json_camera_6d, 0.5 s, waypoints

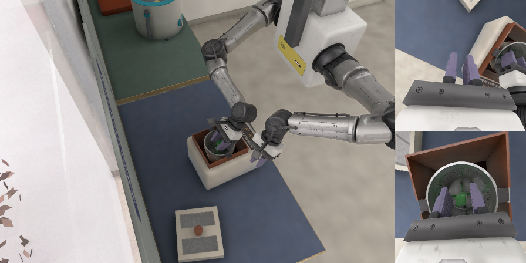R 86 47 1224, -52 68 52, -43 -73 53, 38. L 213 101 1064, -27 74 62, -66 -61 44, 16. Base. Camera 1206, -2 -58 -82
{"right": {"position": [0.086, 0.047, 1.224], "rotation": [-0.743, -0.047, -0.668, -0.428, -0.734, 0.527], "gripper": 0.038}, "left": {"position": [0.213, 0.101, 1.064], "rotation": [-0.701, 0.291, -0.652, -0.660, -0.611, 0.436], "gripper": 0.016}, "base": [0.000, 0.000, 0.000]}

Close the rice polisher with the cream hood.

{"right": {"position": [0.080, 0.006, 1.198], "rotation": [-0.743, -0.047, -0.668, -0.428, -0.733, 0.528], "gripper": 0.038}, "left": {"position": [0.268, 0.159, 1.089], "rotation": [-0.639, 0.296, -0.710, -0.716, -0.567, 0.408], "gripper": 0.064}, "base": [0.000, 0.000, 0.000]}
